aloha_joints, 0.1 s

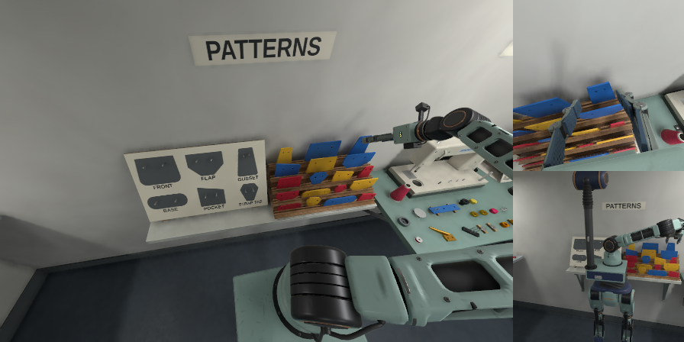R joints 106 68 84 89 -48 43 -29, 483 -479 324, 71 0 -71, -1 -100 -1, 80. Torso joints 437. Base. Head -10 48. Camera -3 122 771, 66 -12 -74, -18 -98 0
[1.859, 1.188, 1.461, 1.553, -0.830, 0.754, -0.503, 0.58, 0.437, 0.000, 0.000, 0.000, -0.176, 0.837]

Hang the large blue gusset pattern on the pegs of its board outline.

[1.808, 1.206, 1.415, 1.533, -0.856, 0.700, -0.490, 0.58, 0.437, 0.000, 0.000, 0.000, -0.176, 0.837]
